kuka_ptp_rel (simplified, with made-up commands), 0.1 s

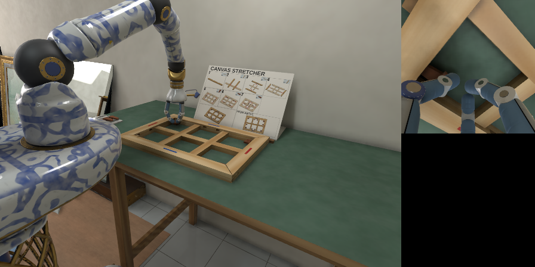R joints 13 59 31 81 -36 51 -164, 602 53 43, -1 -1 -100, -98 -22 1, 13, tips 0 -21 147, 3 2 146, -17 10 147. Torso joints 590. Base. Camera -218 -581 404, 79 49 -38, 54 -84 3

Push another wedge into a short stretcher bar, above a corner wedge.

PTP_REL {A1 0.14, A2 -0.16, A3 -0.02, A4 0.41, A5 -0.03, A6 -0.24, A7 0.05}
GRIP(15.8)
